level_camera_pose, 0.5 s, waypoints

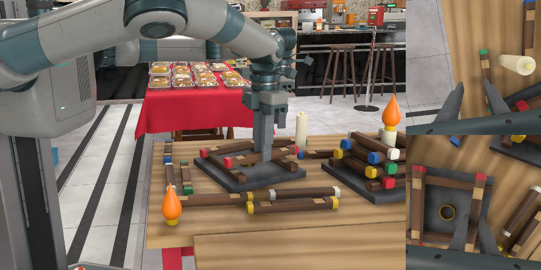R 141 344 923, -1 100 0, 43 0 -90, 21. L 236 345 1217, 0 100 0, 11 0 -99, 46. Base. Camera 1213, -1 30 95, 100 2 0
R535586481499600500543500410021 L559586554500600500511500401046 B500500500

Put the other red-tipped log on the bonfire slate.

R535591481500600500544500410046
